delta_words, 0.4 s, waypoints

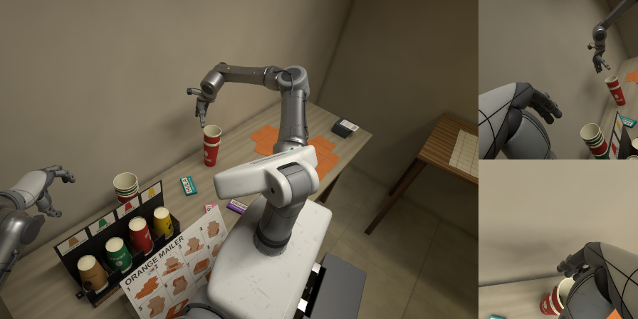R -82 802 1087, -6 97 -23, -18 22 96, 104, tips 9 -10 133, 25 111 135, 6 112 136, -11 113 132. L -391 656 488, 14 92 37, 5 37 -93, 77, tips 11 -4 134, 25 -97 135, 7 -97 135, -11 -44 71. Base. Camera 1164, 9 69 72, 99 -12 0

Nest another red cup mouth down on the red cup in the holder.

R right 51 down 47 away 81 tipaway 11 cw 1 tipleft 1t500500501i500502500m500500500r500500500 L left 9 up 113 away 25 tipaway 9 ccw 15 tipright 14 open 1t500500500i500500500m500500500r500500500 B500500500
